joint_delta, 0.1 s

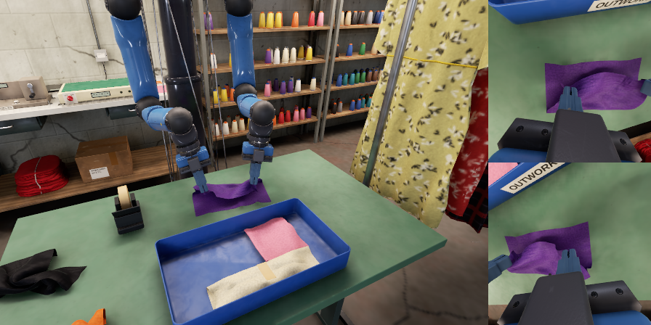R joints -9 9 97 8 -93 19, 530 -113 64, 20 18 -96, -13 -97 -21, 2. L joints -15 17 85 9 -93 -5, 553 53 60, 13 -19 -97, -36 -92 13, 1. Torso joints 716. Base. Camera 1226 -285 548, -79 36 -49, 42 91 -1

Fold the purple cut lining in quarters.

R483453578480512523502 L510441595518507542502
